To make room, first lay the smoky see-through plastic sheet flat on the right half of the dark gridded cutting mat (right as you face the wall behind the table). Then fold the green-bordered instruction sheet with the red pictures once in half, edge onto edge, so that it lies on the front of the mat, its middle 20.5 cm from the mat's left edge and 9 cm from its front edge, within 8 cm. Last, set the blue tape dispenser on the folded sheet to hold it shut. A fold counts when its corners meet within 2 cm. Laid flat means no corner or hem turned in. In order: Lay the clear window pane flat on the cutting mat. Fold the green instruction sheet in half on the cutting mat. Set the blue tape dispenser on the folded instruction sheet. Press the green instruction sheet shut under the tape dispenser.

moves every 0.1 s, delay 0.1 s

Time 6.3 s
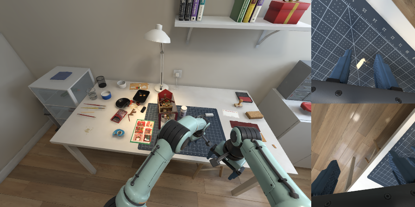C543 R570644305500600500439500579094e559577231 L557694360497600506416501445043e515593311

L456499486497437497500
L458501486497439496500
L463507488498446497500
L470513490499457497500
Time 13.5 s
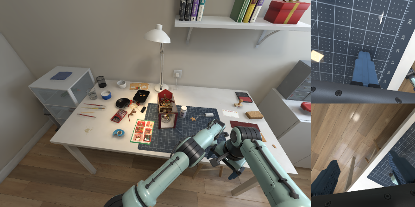C543 R570644305500600500439500579094e559577231 L586702358500600500489500401000e535622310

hold
hold
hold
hold
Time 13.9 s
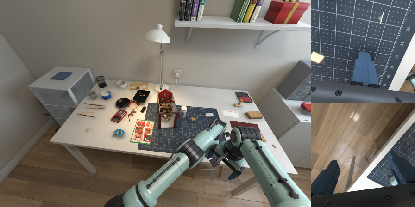C543 R570644305500600500439500579094e559577231 L588702358500600500489500401000e535623310

L499493500
L496485500500501500510
L486475501500501500507
L473471502500500500504
L451475503500500500500
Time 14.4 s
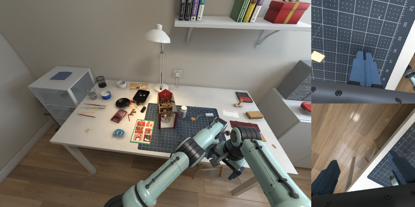C543 R570644305500600500439500579094e559577231 L584696358500600500488500401014e533615309

L431482505500500500512
L416487506
L409490506500501500508
L406492505
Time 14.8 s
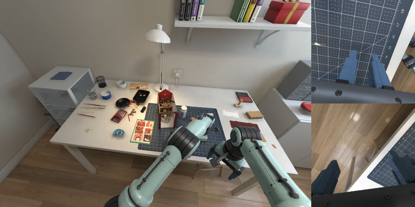C543 R570644305500600500439500579094e559577231 L561691361500600501488501401034e521596309

L405494506499501500506e444459507
L405496506e444466508
L405497507
L405499508
